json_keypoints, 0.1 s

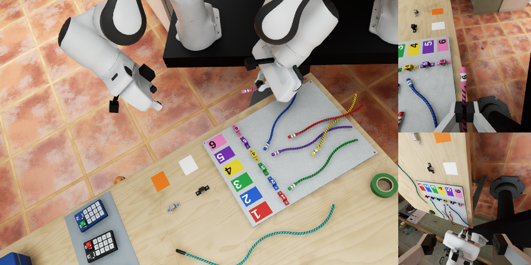R 517 -362 1019, 11 53 -84, -82 -44 -38, 80. L 412 -85 921, 30 -61 -73, -90 -43 0, 5. Camera 1003 -4 1793, -43 -24 -87, -13 97 -21
{"right": {"points": [504.6, -425.8, 1120.4, 558.1, -340.4, 1038.2, 476.5, -384.3, 1000.5]}, "left": {"points": [376.5, -11.3, 1008.9, 401.1, -90.4, 921.2, 423.5, -79.7, 921.3]}}

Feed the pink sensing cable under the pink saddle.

{"right": {"points": [504.5, -426.0, 1120.7, 557.9, -340.6, 1038.5, 476.4, -384.4, 1000.8]}, "left": {"points": [408.5, -13.4, 972.6, 434.9, -91.2, 884.6, 453.0, -82.6, 884.6]}}
